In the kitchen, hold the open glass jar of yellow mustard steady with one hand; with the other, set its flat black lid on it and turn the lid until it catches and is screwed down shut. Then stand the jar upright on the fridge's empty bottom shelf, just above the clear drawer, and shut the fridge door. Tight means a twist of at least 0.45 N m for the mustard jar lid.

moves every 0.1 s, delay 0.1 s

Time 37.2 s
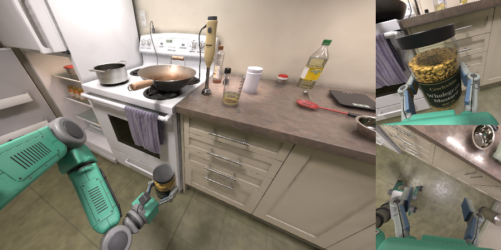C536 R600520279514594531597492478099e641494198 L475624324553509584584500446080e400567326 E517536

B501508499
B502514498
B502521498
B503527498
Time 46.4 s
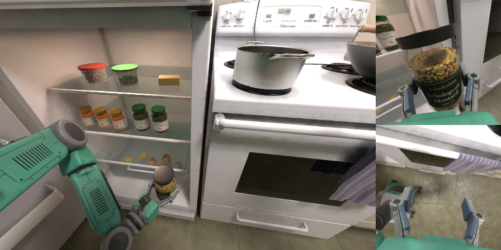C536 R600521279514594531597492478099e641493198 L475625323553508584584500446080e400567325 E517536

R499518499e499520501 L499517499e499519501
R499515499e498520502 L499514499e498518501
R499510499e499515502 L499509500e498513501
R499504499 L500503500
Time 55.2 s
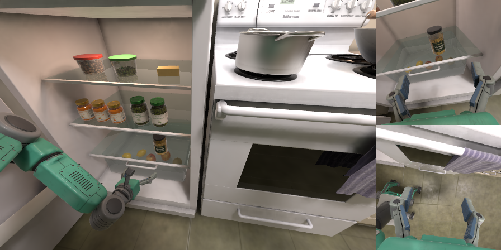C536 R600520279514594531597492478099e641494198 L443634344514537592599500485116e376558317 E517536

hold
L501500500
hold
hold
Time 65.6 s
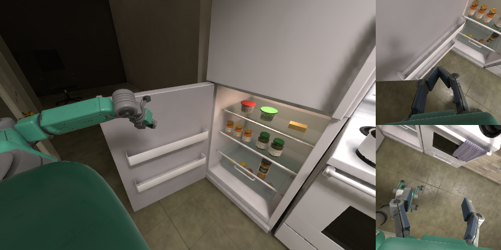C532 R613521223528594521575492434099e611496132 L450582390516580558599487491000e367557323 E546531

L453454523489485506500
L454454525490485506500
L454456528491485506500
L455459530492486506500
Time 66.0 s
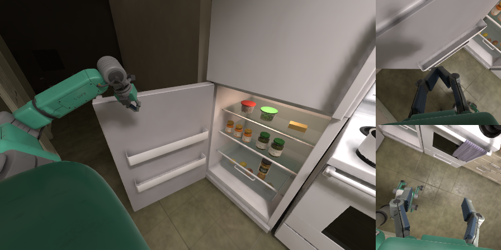C532 R613521223528594521575492434099e611495131 L433566399503587548599492509000e369555326 E546531

L458467535493488505500
L461475540495491505500
L465485546497494504500
L468491551
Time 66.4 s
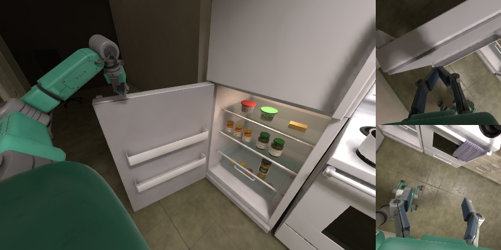C532 R613521223528594521575492434099e611496131 L414554416492592539597498524000e376546336 E546531

L470496554
L471498553
L474498548
L477498542
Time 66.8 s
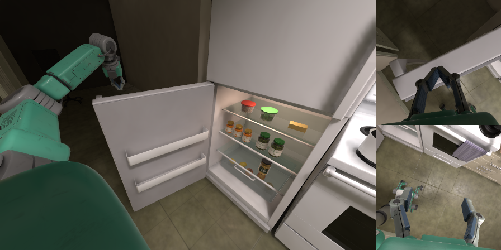C532 R613521222528594521575492434099e611496131 L404553435492592538597498525000e382541341 E546531

L484498530
L490498519
L496497508
L499497502
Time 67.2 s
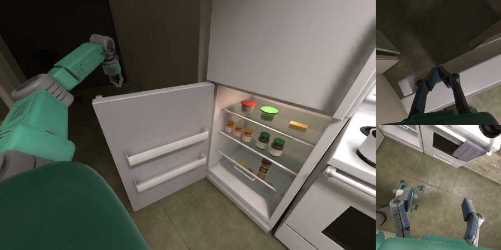C532 R613521222528594520575492434099e611496131 L398553447491592539597499525000e390534347 E546531

hold
hold
hold
hold
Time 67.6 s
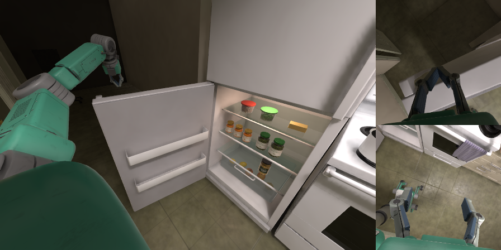C532 R613521222528594520575492434099e611496131 L398553447490591539597500525000e390534347 E546531

L500498497
hold
hold
hold
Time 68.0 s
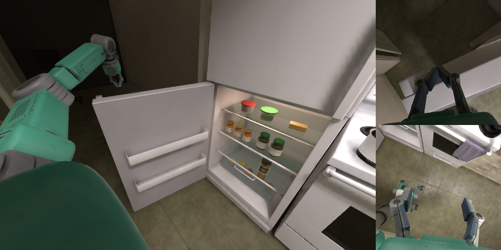C532 R613521222528594520575492434099e611496131 L398553447490591539597500525000e390534347 E546531

L500502499
L499509501
L497519503
L496527505
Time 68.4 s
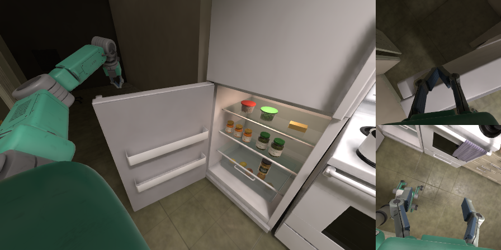C532 R613521222528594521575492434099e611496131 L397556448490591539597500525000e390535347 E546531

L496533505
L498534501
L502528492
L508520482501501500500
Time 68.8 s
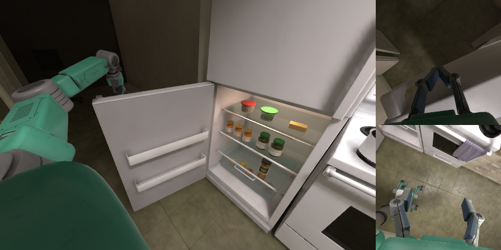C532 R613521222528594520575492434099e611496131 L396570449490592539597500525000e388537346 E546531

L515510471
L520505462500502500500
L523506458499503500500
L524507458499503501500e480511480
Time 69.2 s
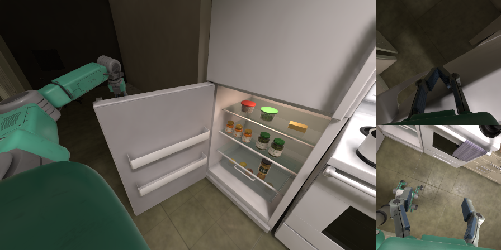C532 R613521222528594521575492434099e611496131 L403573438491591540597499523000e380544340 E546531

L527507458500504501500
L529507457500505501500
L533507457500508501500
L536507459500509501500
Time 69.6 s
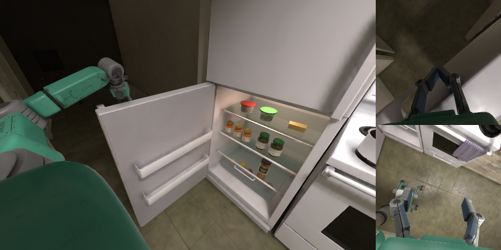C532 R613522223528594521575492434099e610496132 L415574421494591542599499517000e372548333 E546531

L541507460500512501500
L545508462500513502500
L549508464501515502500
L551508466501515502500
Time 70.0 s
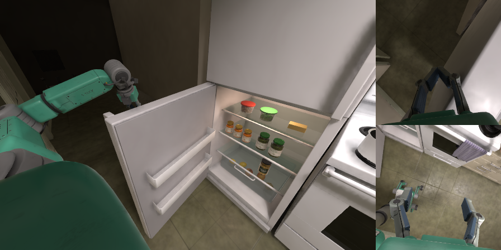C532 R613522223528594521575492434099e611496132 L433574405501590543600499501000e371550330 E546531

L554504469502516501500
L556498469502516500500
L558497470502516499500
L559497472502516500500
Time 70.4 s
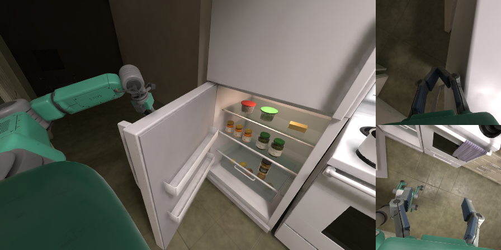C532 R613521223528594520575492434099e611495131 L455576392509589544598500479000e374548334 E546531

L559497473501516500500
L559498474501516499500
L559498476501516499500
L559499477502515499500
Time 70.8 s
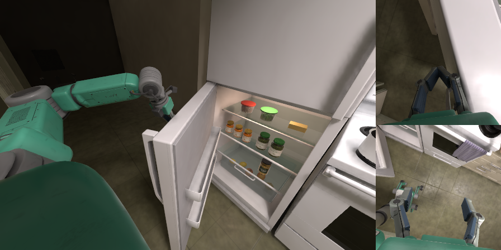C532 R613522222528594520575492434099e611496131 L479576382519589542591500458000e384541344 E546531

L560498479502514498500e543484526
L560498481502514498500e546486524
L561499484501513498500
L561498488502511498500
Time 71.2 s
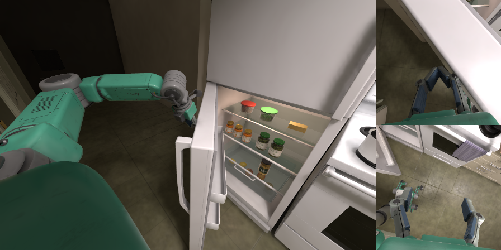C532 R613522222528594520575492434099e611496131 L503577374529587539580500440000e401534354 E546531

L562498490504510497500
L562498493505510495500
L562498495506509494500
L562498497507507493500
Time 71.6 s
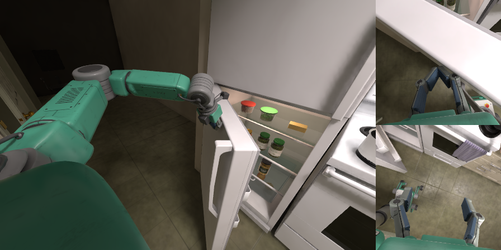C532 R612522222528594520575492434099e610496131 L529577371538584539571500430000e422529361 E546531

L560499499507506492500
L558499500507505492500
L554499502507504492500
L551498503507504492500
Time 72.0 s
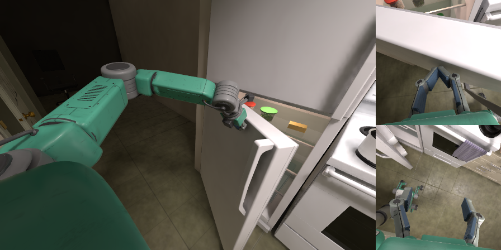C532 R612522222528594520575492434099e610496131 L553578371549576542565500424000e441527363 E546531

L547499504506503492500e536511498
L544499505506503493500
L541499507506502493500
L539497508505502493500
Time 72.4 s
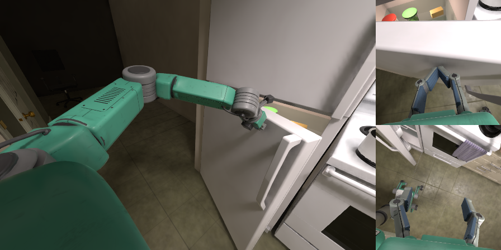C532 R612521222528594521575492434099e610496131 L573578372558568545561500421000e457530362 E546531

L537498509504501494500
L534498510504501494500
L531498510504500495500
L529499510504500495500
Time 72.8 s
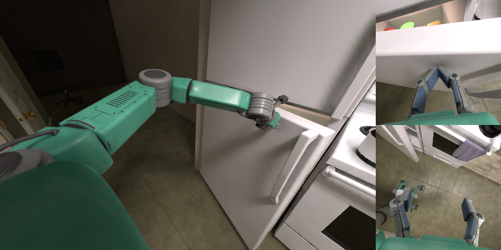C532 R612522222528594521575492434099e610496131 L588578375564561547560500420000e469532360 E546531

L527498511504500495500
L526499511504500495500
L525498511503500496500
L525498511503500497500
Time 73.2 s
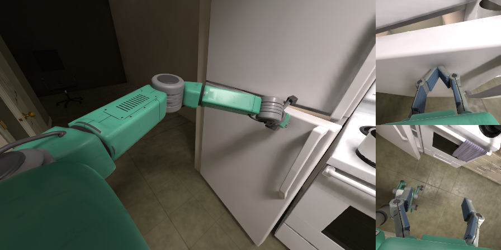C532 R612522222528594521575492434099e610496131 L601578379568554550560500420000e478535356 E546531

L523498512502500497500
L522499512502500497500
L521498512
L521498511502500498500
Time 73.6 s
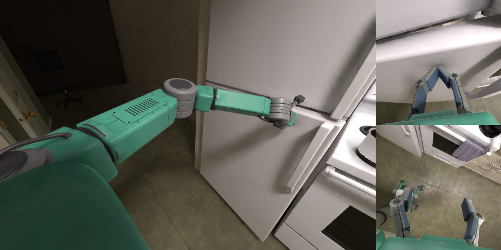C532 R612522222528594521575492434099e610496131 L611578383570551551559500419000e488538351 E546531

L519499510502500498500
L516499509
L511498507501500499500
L506498504
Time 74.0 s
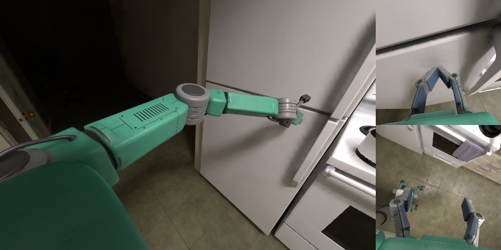C532 R612522222528594521575492434099e609495131 L619578387570549552559500419000e497540345 E546531

hold
L498498501500499499500
hold
hold
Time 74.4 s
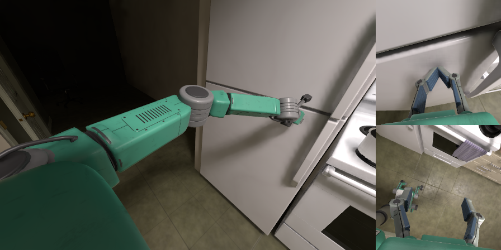C532 R612522222528594521575492434099e609495131 L621578388571548552560500420000e499541343 E546531

hold
hold
L497499500
L496499500
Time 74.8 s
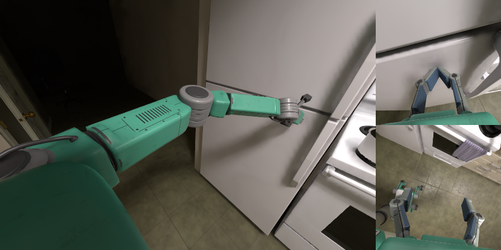C532 R612522222528594521575492434099e609495131 L621578388571548552560500420000e499541343 E546531

L496499500
hold
hold
hold
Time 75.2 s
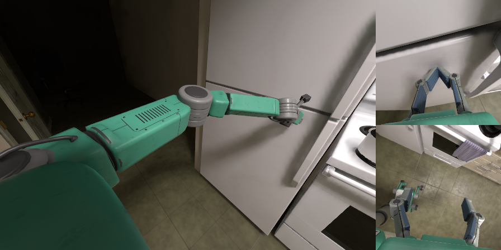C532 R612522222528594521575492434099e609495131 L620579388571548552560500420000e499541344 E546531

L494498497
L489498493500500500530
L480498487499500501500
L474498480498501502540
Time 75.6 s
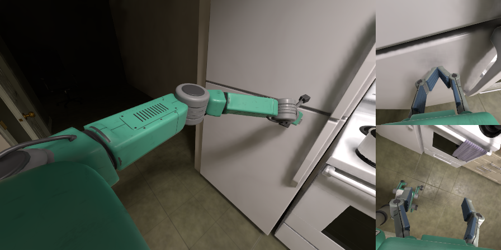C532 R612522222528594521575493434099e609495131 L618579387570548553560500420000e496540346 E546531

L466497474496500506540
L461497470493500510540e474486514
L457496467489500514540e478482511
L456497466487500517540e481482508
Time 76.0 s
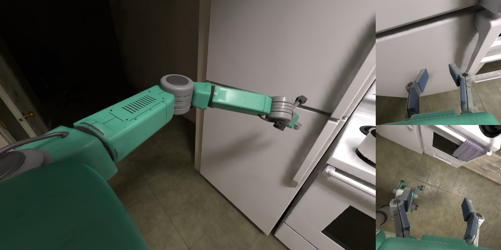C532 R612521222528594521575493434099e609495131 L602578374564561547559500420060e483533354 E546531

L460495468487500517540
L465497472488500516531
L474497479490500512500
L483497487494500508500
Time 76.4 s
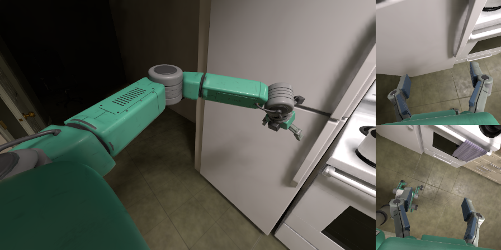C532 R612522222528594521575492434099e610496131 L589577364551578538559500420116e478528355 E546531

L491498494497500504500
hold
L498499499499500501500
hold
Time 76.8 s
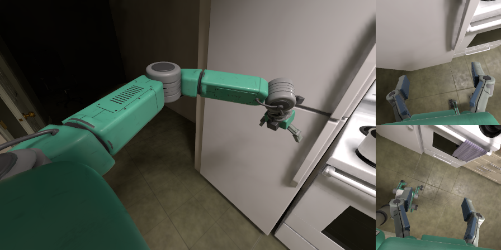C532 R612522222528594521575493434099e610496131 L586577362547581535559500420116e477526356 E546531

hold
hold
hold
L499498501
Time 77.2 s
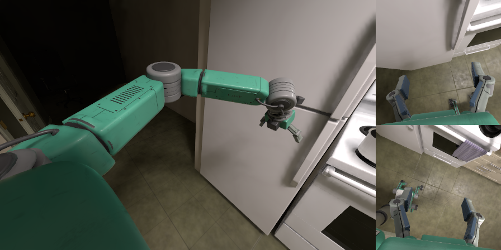C532 R612522222528594521575492434099e610496131 L586577361546582534559500420116e477526355 E546531

hold
hold
hold
hold
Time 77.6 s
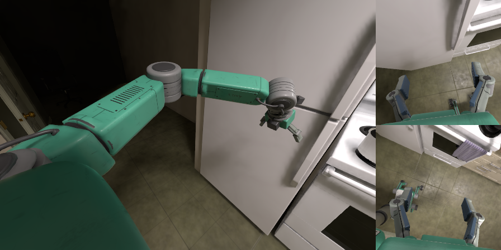C532 R612522222528594521575492434099e610496131 L587577362546582534559500420116e477526355 E546531

hold
hold
hold
hold
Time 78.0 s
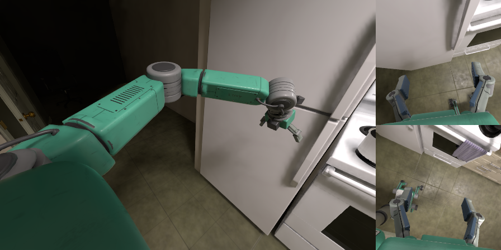C532 R612522222528594521575492434099e610496131 L587577362546582534559500420116e477526355 E546531

hold
hold
hold
hold
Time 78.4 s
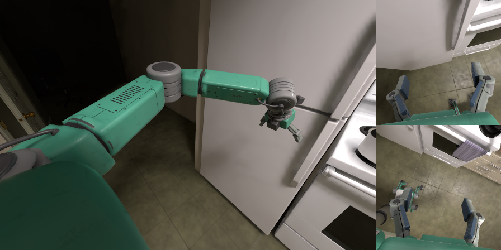C532 R612522222528594521575492434099e610496131 L587577362546582534559500420116e477526355 E546531

hold
hold
hold
hold
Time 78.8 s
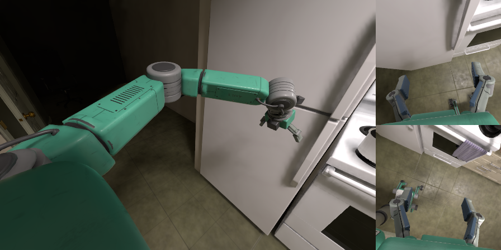C532 R612522222528594521575492434099e610496131 L587577362546582534559500420116e477526355 E546531

done
